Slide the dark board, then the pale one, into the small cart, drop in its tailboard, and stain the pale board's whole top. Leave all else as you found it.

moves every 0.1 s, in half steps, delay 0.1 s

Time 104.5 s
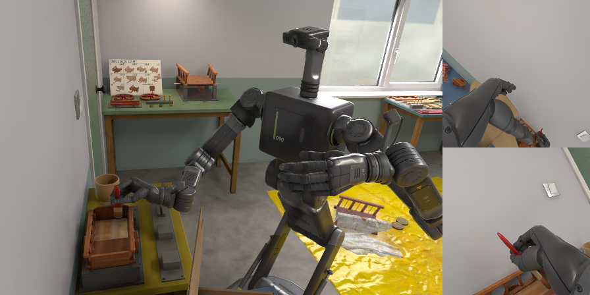C525 R429652481426520436438443553000t515542623i521553625m504549623r488548622l472548609e490663576 L544580414416519551553508584096t515512623i521394624m504394625r487393622l472396602e648626441

R498512517
R496522529
R495522524
R498512509
R502506489
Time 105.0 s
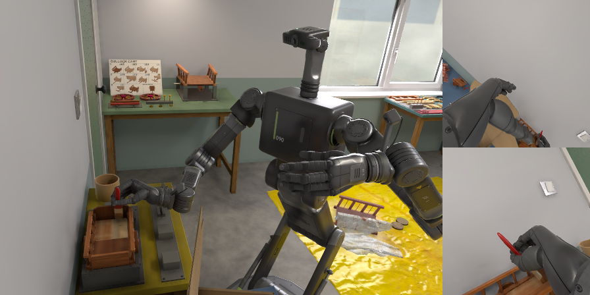C525 R428656485426520436438443554000t515542623i521553625m504549623r488548622l472548609e490664579 L544580415416519551553508584096t515512623i521394624m504394625r487393622l472396602e648626441

R508500473
R513498455
R516498442e510488440
R517498435
R516498437
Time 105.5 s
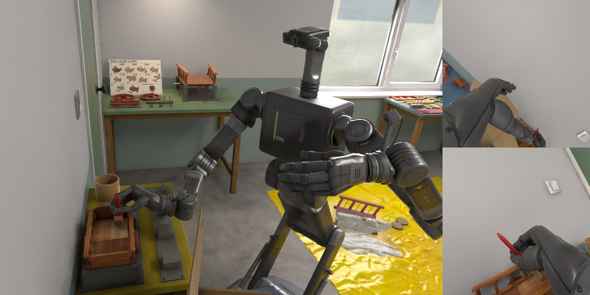C525 R431656474426520436438442553000t515542623i521552625m504549623r488548622l472549609e492663571 L544580414416519551553508584096t515512623i521394624m504394625r487393622l472396602e648626441

R516498437
R516496442
R509486471
R501478508
R488478556e477512554
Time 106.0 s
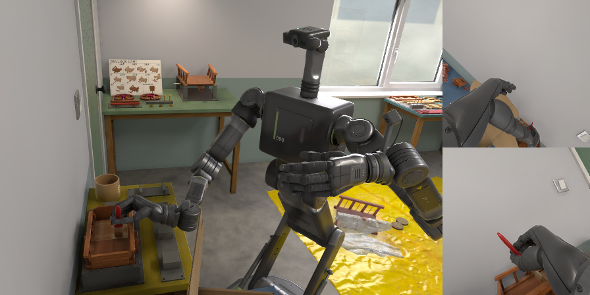C525 R434655461426520436438442553000t515542623i521552625m504549623r488548622l472549609e497659556 L544581414416519551553508584096t515512623i521394624m504394625r487393622l472396602e648626441

R483486589e469520584
R480494605e471520600
R481502598e481516592
R485510569
R493516536
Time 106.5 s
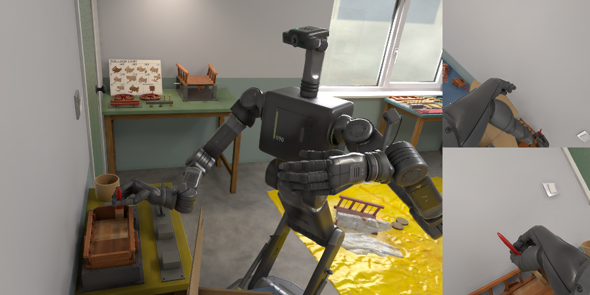C525 R430654483426520436438443553000t515542623i521552625m504549623r488548622l472549609e491663576 L544580415416519551553508584096t515512623i521394624m504394625r487393622l472396602e648626441

R498514511
R502510501
R503504487
R507502474
R511500457
